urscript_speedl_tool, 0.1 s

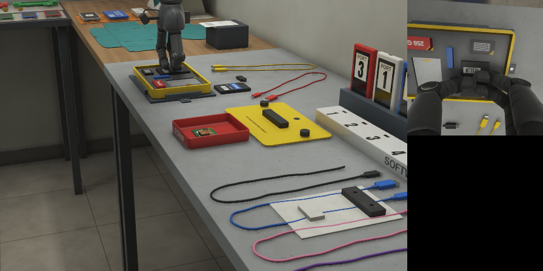R -87 398 1460, -1 100 0, -32 0 95, 0, tips 0 -10 157, 15 6 158, -15 7 158. Base. Camera 1278, 0 37 93, 100 1 0

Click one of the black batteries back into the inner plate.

speedl(in_tool([-0.002, 0.009, 0.012, 0.00, 0.00, 0.00]), a=5)
rq_move(255)
set_thumb([0.000, 0.061, -0.050])
set_index([0.000, -0.045, -0.039])
set_middle([0.000, -0.045, -0.039])
set_base([0.000, 0.001, 0.01])
